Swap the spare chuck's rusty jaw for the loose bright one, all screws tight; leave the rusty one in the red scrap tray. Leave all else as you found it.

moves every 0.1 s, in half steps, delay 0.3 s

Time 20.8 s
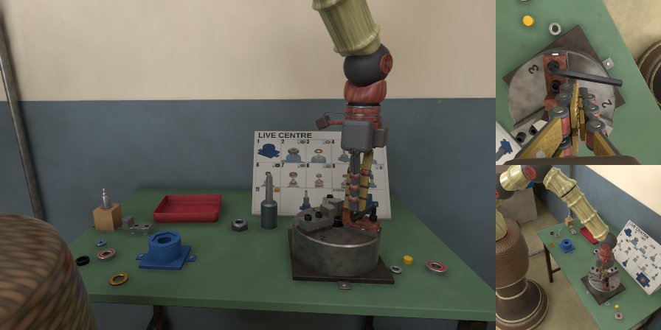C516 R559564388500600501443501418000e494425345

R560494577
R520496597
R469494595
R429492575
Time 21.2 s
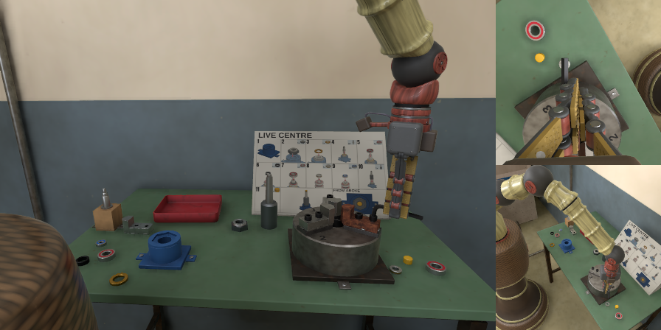C516 R579564389499600500443499418000e503438347

R401492531
R395494483
R417496435
R452496406
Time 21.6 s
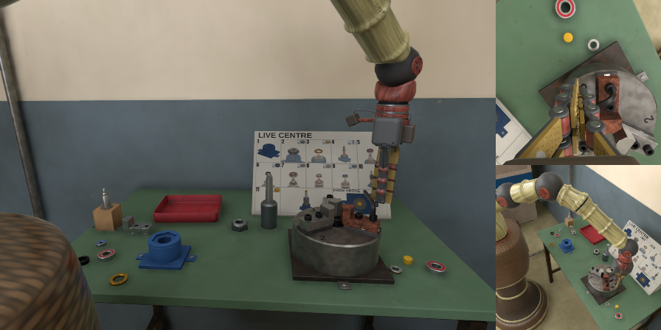C516 R571564408500600499443499418000e496436355

R504498398
R549496409
R584498445
R600498488
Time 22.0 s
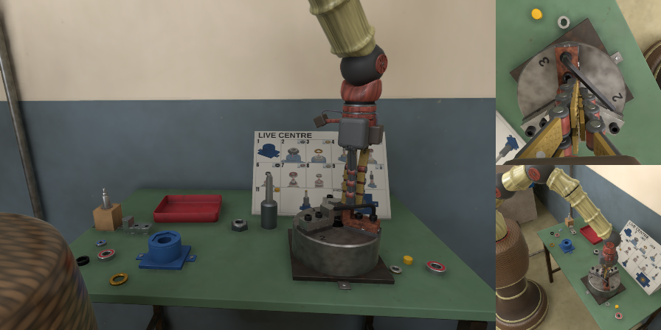C516 R556564393501600500443501418000e492424347

R589496539
R564494577
R516494598
R468494598
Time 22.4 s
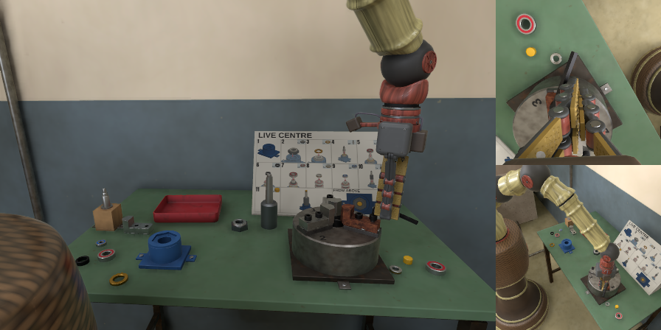C516 R575564385499600500442500418000e501434345

R425492570
R401492534
R398494481
R416496438
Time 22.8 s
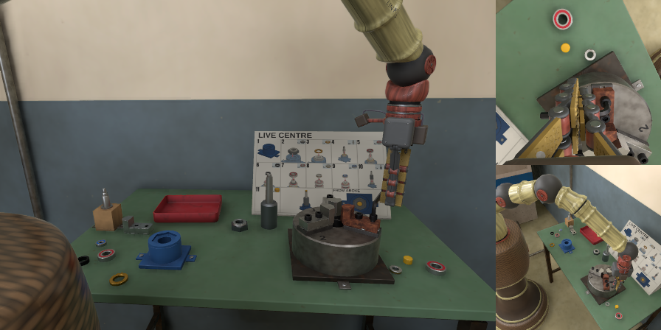C516 R576564405499600499443499418000e499440355

R458496407
R498496397
R534498415
R554498445
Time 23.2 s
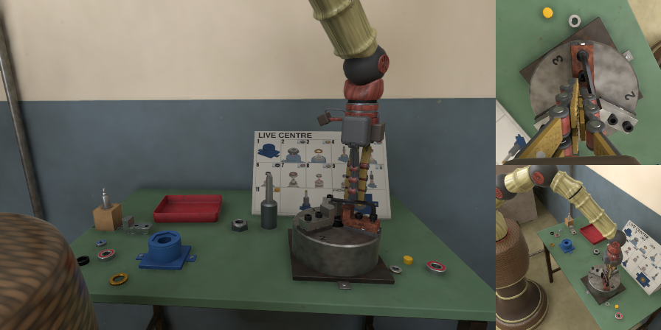C516 R557563399501600500443500418000e491425350

R551496472
R536496488
R518494497
hold
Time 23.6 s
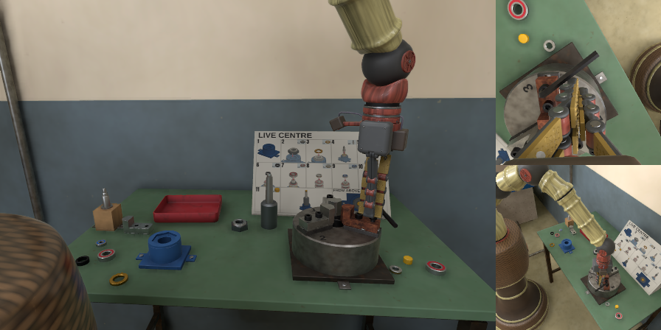C516 R565563384500600501443500418000e496426343

hold
hold
hold
R494496495
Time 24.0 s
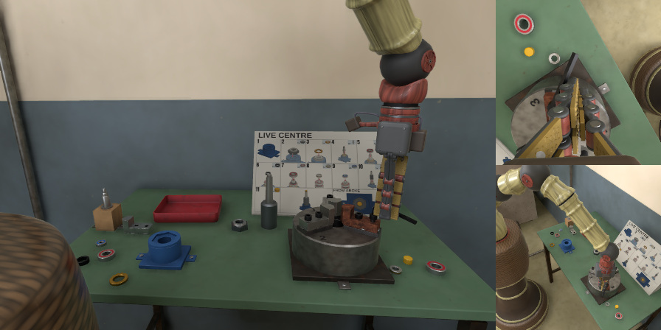C516 R568563383500600500443500418000e497427343

R488492491500502500517
R490480493500510500500
R496470498500520500500
R516472505500540500500
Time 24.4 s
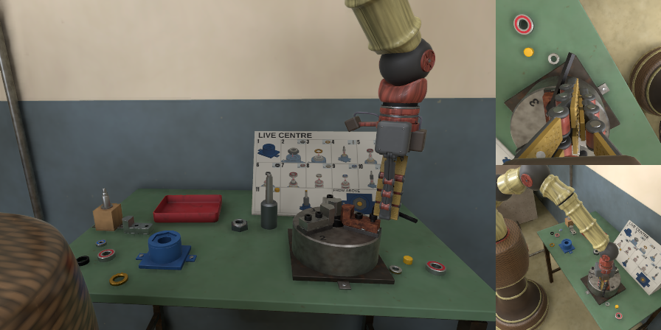C516 R568563382500600500442500418000e496427342

R534482512500554500500
R537494513500544500500
R527498510500524500500
R512498503502510499500
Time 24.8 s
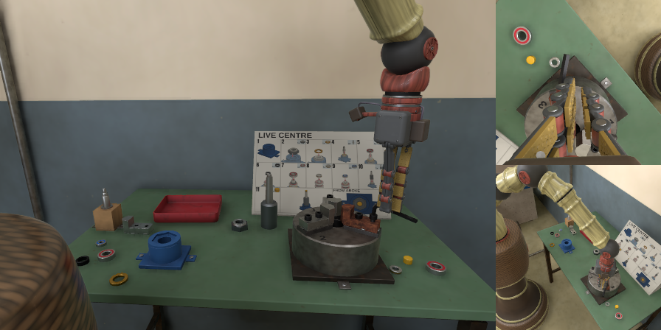C516 R571558383500600500422500437016e497427342

hold
hold
hold
R496506498499504498500
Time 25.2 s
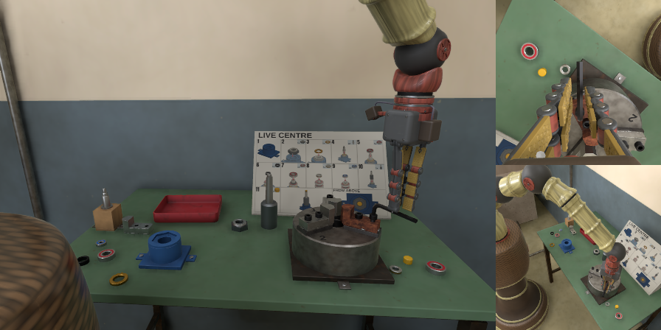C516 R575559385500600500416500446017e499429343

R496514498499508498500
R496518498
R498514497500502500500
hold
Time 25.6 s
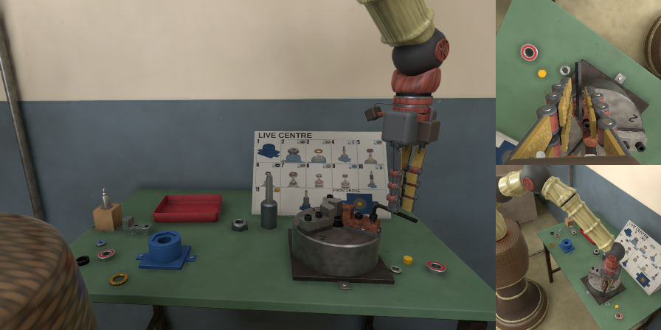C516 R575561385500600500414500449017e499430343

R496498498
R497496500500500500483
hold
hold
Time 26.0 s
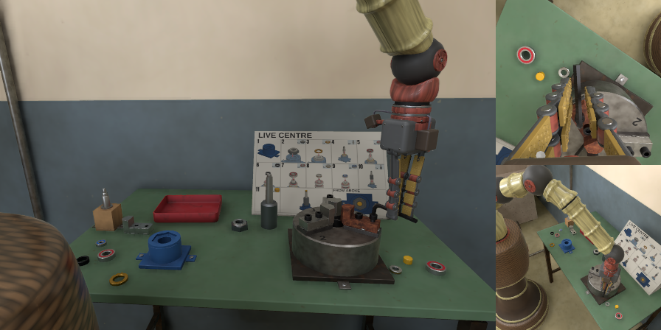C516 R575563385500600500414500449017e500431343

hold
hold
hold
hold
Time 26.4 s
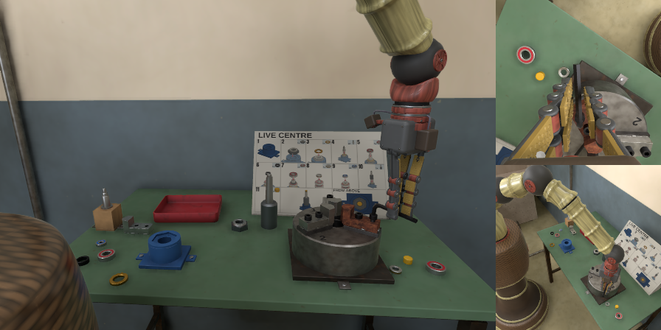C516 R575563385500600499414500449008e500432344

hold
hold
hold
hold
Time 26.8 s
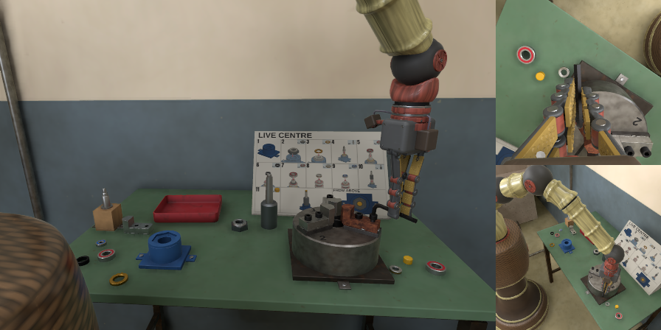C516 R575563385500600499414500449007e500432344

hold
hold
hold
R495494496
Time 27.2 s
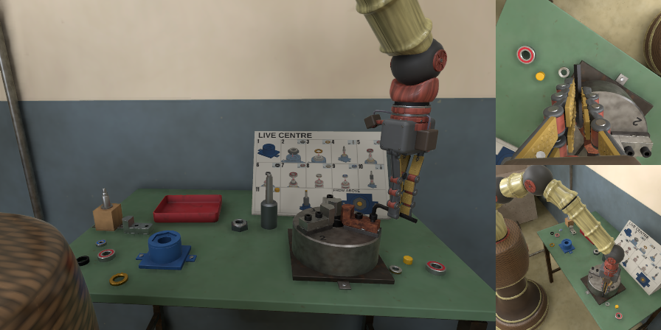C516 R575563385500600499414500449006e500432344

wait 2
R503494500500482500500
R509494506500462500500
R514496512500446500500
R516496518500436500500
